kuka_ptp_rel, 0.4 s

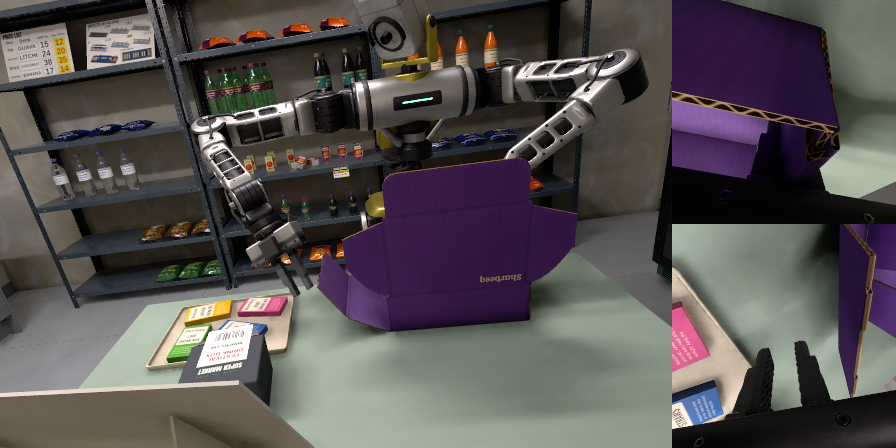R joints 86 84 -109 112 94 -39 31, 420 -321 69, 38 38 -85, 8 90 43, 22. L joints 93 26 -124 111 48 -59 99, 455 84 29, 46 -4 -89, 9 100 0, 9. Torso joints 457. Base. Camera 1125 -210 457, -93 -3 -35, 2 99 -15

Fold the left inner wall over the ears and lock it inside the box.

R: PTP_REL {A1 0.01, A2 -0.22, A3 0.02, A4 -0.23, A5 0.12, A6 -0.08, A7 -0.01}
L: PTP_REL {A1 -1.56, A2 -0.20, A3 -0.39, A4 -1.40, A5 -1.34, A6 0.79, A7 0.10}
L: GRIP(9.2)
